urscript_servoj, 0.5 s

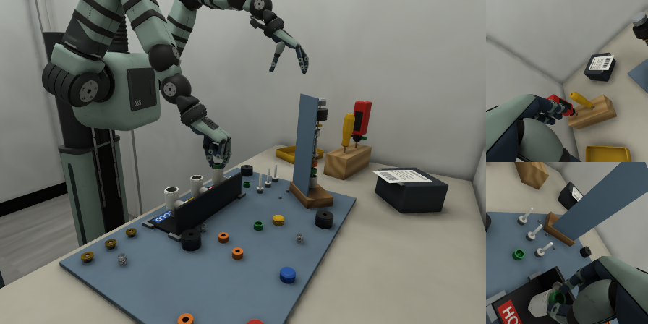R joints 156 -10 -3 134 -7 15 6, 452 -188 102, 0 0 -100, 100 -2 0, 7, tips 13 26 105, 13 54 105, 6 37 54, -8 36 48. L joints 158 4 27 87 30 -34 -6, 571 115 318, 0 0 -100, -100 0 0, 81, tips 13 10 103, 18 -89 104, 3 -89 105, -11 -90 102. Torso joints 650. Base. Camera 691 -817 352, -25 91 -34, 96 27 2
servoj([2.7269, -0.1767, -0.0572, 2.3428, -0.1304, 0.2624, 0.1072]) # right
rq_move(232) # right
set_thumb([0.013, 0.026, 0.105]) # right
set_index([0.013, 0.054, 0.105]) # right
set_middle([0.006, 0.037, 0.054]) # right
set_ring([-0.008, 0.036, 0.048]) # right
servoj([2.7647, 0.0671, 0.4684, 1.5161, 0.5263, -0.5940, -0.1095]) # left
rq_move(0) # left
set_thumb([0.013, 0.010, 0.103]) # left
set_index([0.018, -0.089, 0.104]) # left
set_middle([0.003, -0.089, 0.105]) # left
set_ring([-0.011, -0.090, 0.102]) # left
set_torso([0.650])
set_base([0.000, 0.000, 0.0000])

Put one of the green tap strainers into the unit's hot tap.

servoj([2.7232, -0.1777, -0.0563, 2.3427, -0.1295, 0.2663, 0.1085]) # right
rq_move(228) # right
set_thumb([0.013, 0.025, 0.105]) # right
set_index([0.013, 0.055, 0.105]) # right
set_base([0.000, 0.000, 0.0002])
